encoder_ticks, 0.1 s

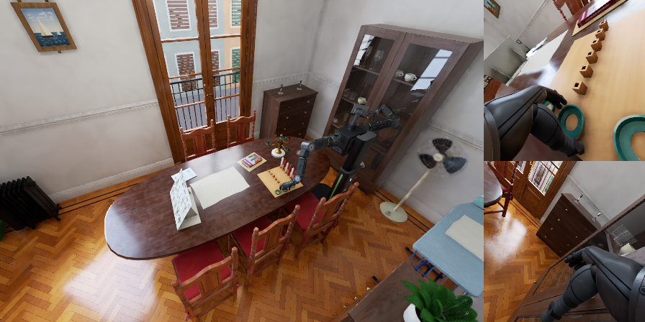R joints 59 134 -67 90 -43 61 133, 214 -644 343, 0 0 -100, 100 0 0, 81, tips 13 -10 103, 18 89 104, 3 90 105, -11 90 102, -24 88 86. L joints 147 77 98 81 -70 -45 -132, 59 717 23, 0 0 -100, -63 -78 0, 68, tips 13 1 104, 20 -79 105, 5 -80 105, -9 -34 55, -18 -33 50. Torso joints 704. Base. Camera -796 1778 1497, 63 -41 -66, -52 -85 3
2714,3572,1282,3074,1561,2748,3565,81,13,-10,103,18,89,104,3,90,105,-11,90,102,-24,88,86,3726,2924,3158,2974,1256,1531,544,68,13,1,104,20,-79,105,5,-80,105,-9,-34,55,-18,-33,50,704,0,0,2048

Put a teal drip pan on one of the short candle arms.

2714,3572,1281,3074,1561,2748,3565,81,13,-10,103,18,89,104,3,90,105,-11,90,102,-24,88,86,3726,2924,3158,2974,1257,1531,544,62,13,-3,104,19,-76,105,5,-76,105,-9,-34,55,-18,-33,50,704,0,0,2048
